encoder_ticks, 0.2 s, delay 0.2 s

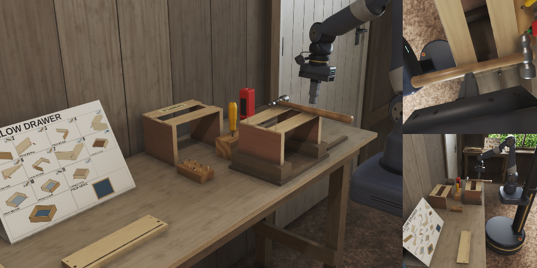R joints 15 19 100 10 63 -110, 421 -61 212, 1 15 -99, 100 0 1, 0. Torso joints 512. Base. Camera -401 1343 714, 65 -67 -36, -73 -68 -3
2219,2265,3184,2161,2764,801,0,512,0,0,2048

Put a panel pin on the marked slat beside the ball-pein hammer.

2147,2252,3189,2051,2752,924,0,512,0,0,2048
